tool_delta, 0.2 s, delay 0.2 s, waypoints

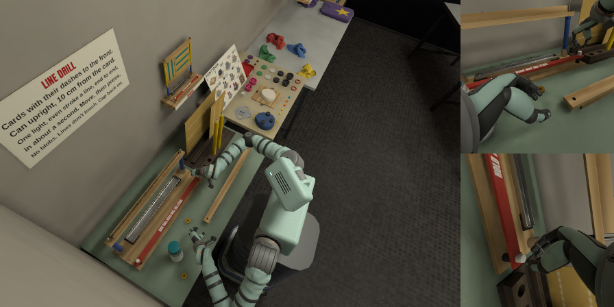R -61 1376 727, 5 92 40, -99 1 11, 14, tips 13 24 104, 18 53 105, 4 50 105. L -25 1390 392, 30 79 54, 88 0 -48, 30, tips 12 -18 104, 18 -60 105, 4 -61 105. Base. Camera 1481, 8 84 54, 100 -10 0

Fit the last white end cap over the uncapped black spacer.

R497499499500517501493t500502500i500496500m500495500 L500501500500499501501t500500500i500500500m500499500 B501500500
